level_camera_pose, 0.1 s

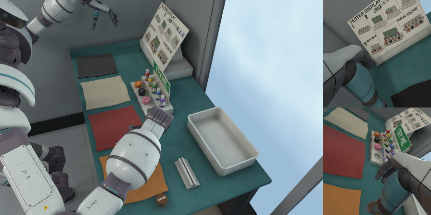R 1 857 687, 5 100 0, -2 0 100, 65, tips 21 16 154, 30 101 155, 5 101 155. L -337 730 1468, 0 100 0, -93 0 -37, 119, tips 21 13 152, 30 -130 154, 6 -130 154. Base. Camera 968, 3 70 71, 100 -4 0
R500714422505600500498500600065t500500500i500500500m500500500 L416682617500600500407500463119t500500500i500500500m500500500 B500500500

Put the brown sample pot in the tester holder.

R502714410505600499505501600065
